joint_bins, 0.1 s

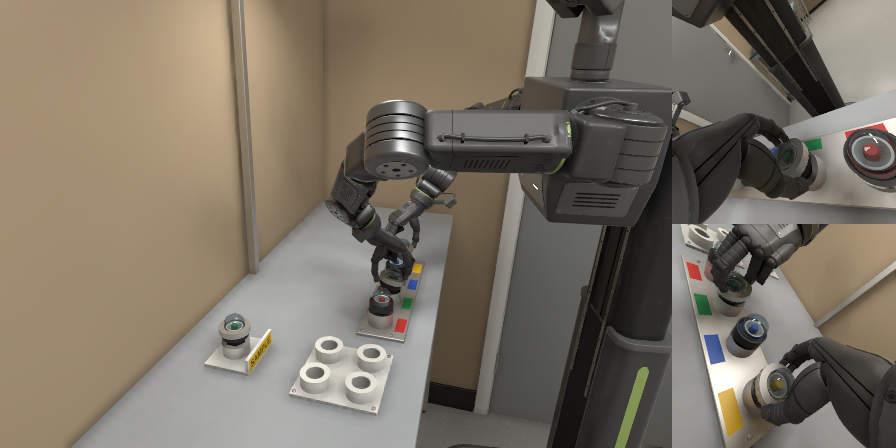R joints 47 73 -87 139 19 -52 61, 354 -190 67, 0 1 -100, 91 42 0, 51, tips 14 7 104, 20 71 105, 5 70 105, -9 36 47, -18 35 43. L joints 94 8 -127 85 -38 60 68, 379 -11 73, -1 0 -100, 94 34 -1, 53, tips 16 -8 105, 20 -72 105, 6 -76 104, -9 -35 47, -18 -35 42. Torso joints 806. Base. Camera 376 892 547, 13 -92 -37, -99 -14 1

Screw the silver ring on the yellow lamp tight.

128 128 128 128 128 128 128 113 128 128 128 128 128 128 128 128 128 128 128 128 128 128 128 128 133 134 132 124 129 137 209 128 128 128 128 128 128 128 128 128 128 128 129 128 128 129 128 128 128 128
